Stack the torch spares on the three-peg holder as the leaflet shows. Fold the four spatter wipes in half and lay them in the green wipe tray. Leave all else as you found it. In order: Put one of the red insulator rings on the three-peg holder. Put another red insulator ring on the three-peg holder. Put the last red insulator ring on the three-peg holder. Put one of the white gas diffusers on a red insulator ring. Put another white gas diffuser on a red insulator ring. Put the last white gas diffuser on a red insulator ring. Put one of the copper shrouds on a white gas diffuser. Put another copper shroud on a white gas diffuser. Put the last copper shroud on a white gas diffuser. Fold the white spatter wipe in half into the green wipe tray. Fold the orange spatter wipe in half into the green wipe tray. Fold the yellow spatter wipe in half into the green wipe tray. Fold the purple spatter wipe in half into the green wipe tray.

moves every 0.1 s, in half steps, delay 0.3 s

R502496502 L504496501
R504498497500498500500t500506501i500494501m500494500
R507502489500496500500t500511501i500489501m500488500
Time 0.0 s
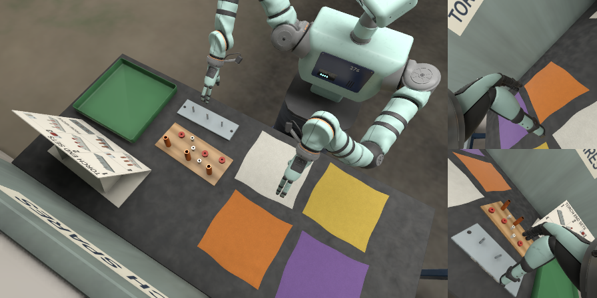C565 R486711412500600500453500412081t513490603i518589604m503590605e516616482 L545689313500600500547500588080t513510603i518411604m503411605e615691335

R508506475500490500500t500511501i500488501m500488500
R511508462500484500500t500512500i500489500m500488500
R513514448500478500500t500511500i500490500m500489500
R515518437498474500500t500511500i500494500m500496500
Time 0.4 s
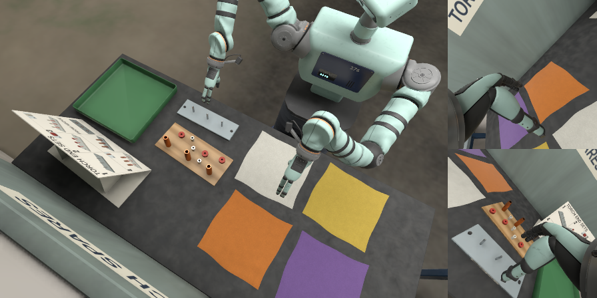C565 R487712410500600500455500411072t513497605i518581606m503582605e515616481 L546689313500600500547500588080t513510603i518411604m503411605e615691335

R516520431498470500500t500502500i500499500m500499500
R518520427500468500500t500503500i500498500m500499500e437564469
R518518429500470502500t501516498i500489499m500492499e446560463
R515516433498472500500t500501500i500498500m500497500e471526437
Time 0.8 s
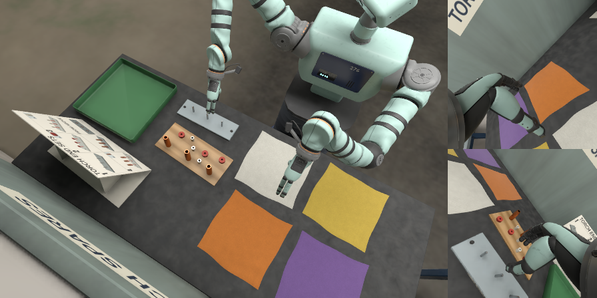C565 R489716397500600500472500404049t513509605i518570606m503572605e505622475 L546689313500600500547500588080t513510603i518411604m503411605e615691335

R517518433498472500500
R520520426498470500500
R522522424496470501500
R520522426496470499500
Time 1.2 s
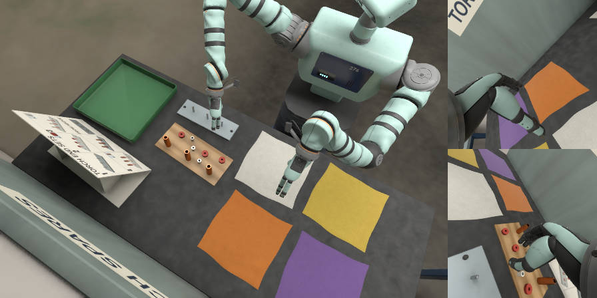C565 R492721382500600501494501400038t513516604i518565605m503567605e495631464 L545689313500600500547500588080t513510603i518411604m503411605e615691335

R517520435498472498500e486548441
R516516445498476498500e499526439
R516510457498480500500e508510442
R512506470498488500500e510504456
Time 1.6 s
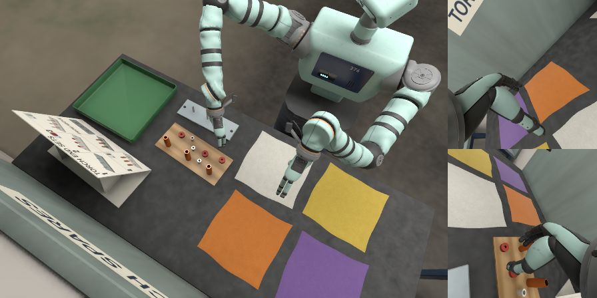C565 R495726365500600501516501401046t513510605i518569606m503569605e491638449 L546689313500600500547500588080t513510603i518411604m503411605e615691335

R508502483498494500500e507502475
hold
hold
hold
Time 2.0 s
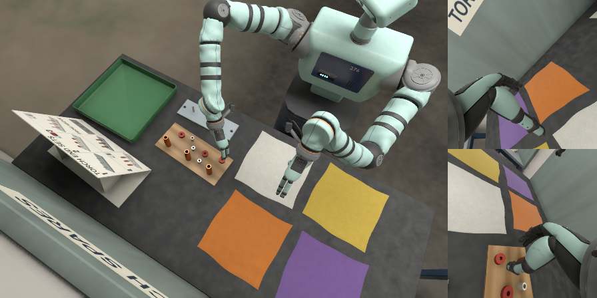C565 R497729357501600500528500404046t513510605i518569606m503569605e492641437 L546689313500600500547500588080t513510603i518411604m503411605e615691335

hold
hold
hold
hold
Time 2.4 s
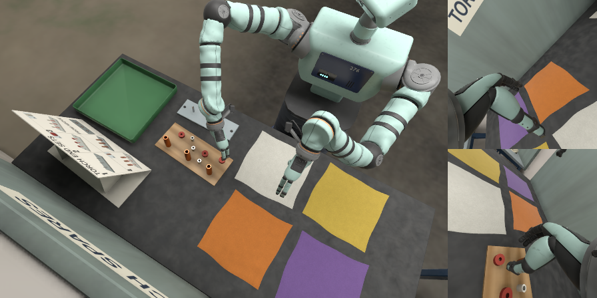C565 R497729356500600500529499404046t513510605i518569606m503569605e493641436 L545689313500600500547500588080t513510603i518411604m503411605e615691336

R504494501
R505492503
hold
R504496501
hold
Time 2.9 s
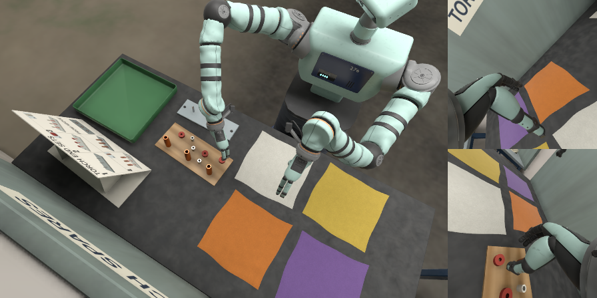C565 R497729356500600500529500404046t513510605i518569606m503569605e493641436 L546689313500600500547500588080t513510603i518411604m503411605e615691335

hold
R502504500
R502516500e503506481
R504524501500500502500e507504475
R504516501e504504483
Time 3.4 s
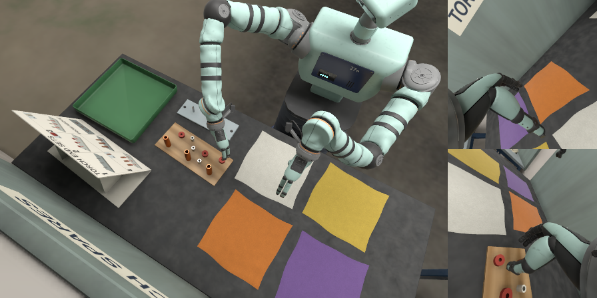C565 R497728356500600500529500404046t513510605i518569606m503569605e493641437 L546689313500600500547500588080t513510603i518411604m503411605e615691335

Re501504492
hold
hold
hold
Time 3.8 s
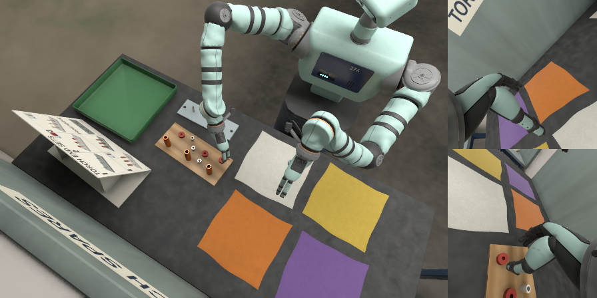C565 R497733356500600500529500404046t513510605i518569606m503569605e493641433 L546689313500600500547500588080t513510603i518411604m503411605e615691336

hold
R499494504
R487486510499498506500
R474476518499496510500
R460464528500494514500
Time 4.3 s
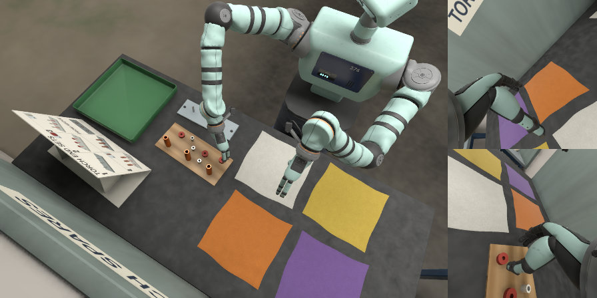C565 R497733356500600500529500404046t513510605i518569606m503569605e493641433 L546689313500600500547500588080t513510603i518411604m503411605e615691336

R447456540499492520500
R439452551499492522500
R436450560501492524500
R435450570502492526500e505476566
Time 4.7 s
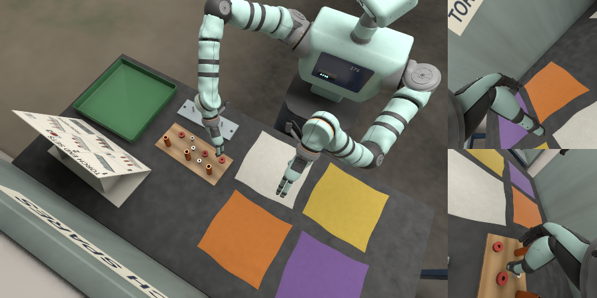C565 R489727361491600499532502405046t513510605i518569606m503569605e493639438 L546689313500600500547500588080t513510603i518411604m503411605e615691336

R438456577501490524500e505486574
R449468580503488522500
R461484578505486520500
R477500568504484516500
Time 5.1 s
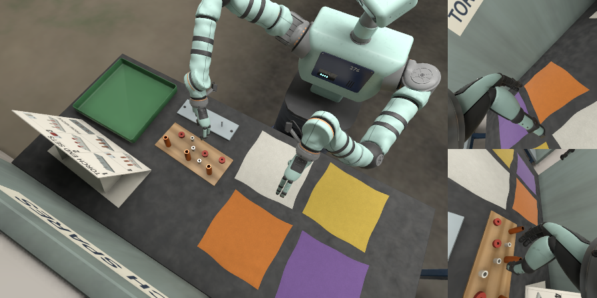C565 R474717375473596497538508408046t513510605i518569606m503569605e493633453 L546689313500600500547500588080t513510603i518411604m503411605e615691336

R491512552501488508500
R500518530497500496500e485564551
R509520507493514483500e481576535
R516524484494524475500e478580515
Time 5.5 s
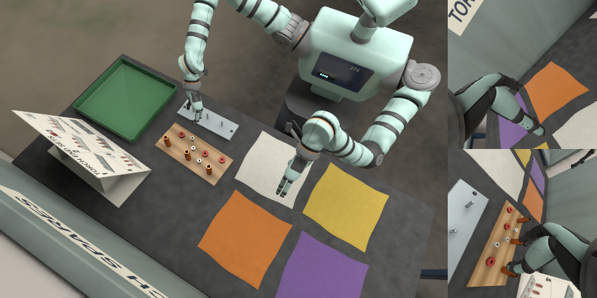C565 R466716389462593496545514412046t513510605i518569606m503569605e493638471 L546689313500600500547500588080t513510603i518411604m503411605e615691335

R529524462496524470500e475582493
R542522441496520470500e472582472
R551520432498514474500e473572455
R560512425499508480500e478558443
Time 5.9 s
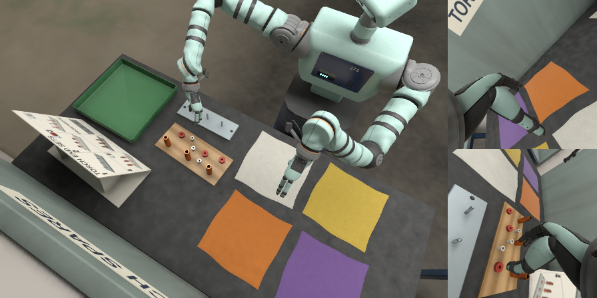C565 R468722389475597495537505407046t513510605i518569606m503569605e489653479 L546689313500600500547500588080t513510603i518411604m503411605e615691335

R564508424502504484500e480548434 L504500501
R562498426502502488500e484532432
R559496435503500490500e489524435
R553492444503500493500e493518438
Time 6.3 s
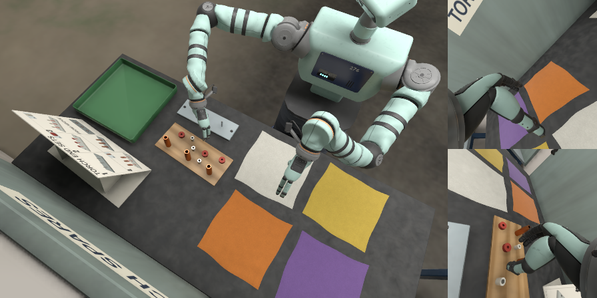C565 R480727374493600496529498404046t513510605i518569606m503569605e483668470 L546689313500600500547500588080t513510603i518411604m503411605e615691336

R546490455e497510448
R538492468502498500500e498504458
R527492478e499504468
R514494488e499502482
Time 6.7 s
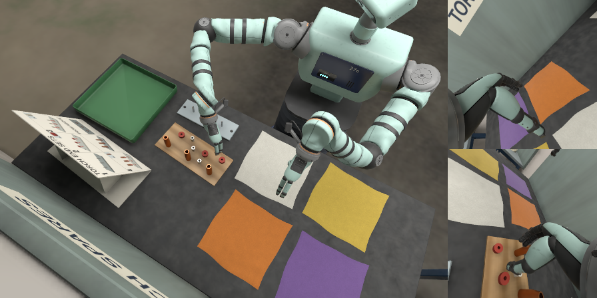C565 R492727360500600499528499404046t513510605i518569606m503569605e481673456 L545689313500600500547500588080t513510603i518411604m503411605e615691336

hold
hold
hold
R504496501
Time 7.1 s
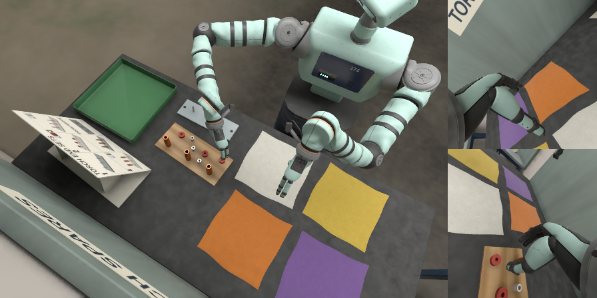C565 R497726355500600500529500404046t513510605i518569606m503569605e480673449 L546689313500600500547500588080t513510603i518411604m503411605e615691336

hold
R502504502
R502514502
R504524501
R504534499
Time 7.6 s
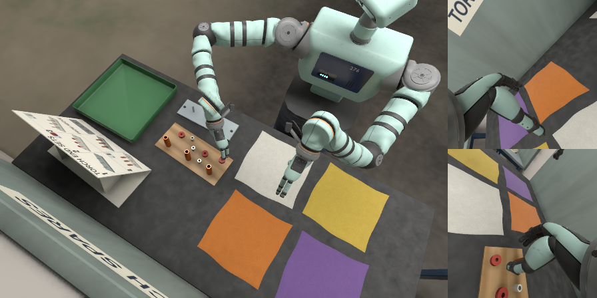C565 R497726355500600500529500404046t513510605i518569606m503569605e480673449 L546689313500600500547500588080t513510603i518411604m503411605e615691336

R502540502
R502544502
R504544501500500500500
R504544501
